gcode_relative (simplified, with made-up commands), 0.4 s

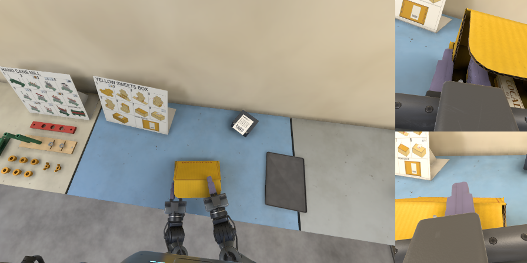R 275 -42 205, 93 32 -17, 33 -94 0, 0. L 239 111 129, 99 12 -9, 13 -99 5, 24. Base. Camera 216 6 944, 36 4 -93, 10 -99 0

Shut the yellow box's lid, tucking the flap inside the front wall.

T2 G91 G1 X-40.1 Y43.5 Z-0.4 A-0.5 B4.3 C-0.2 S30.0
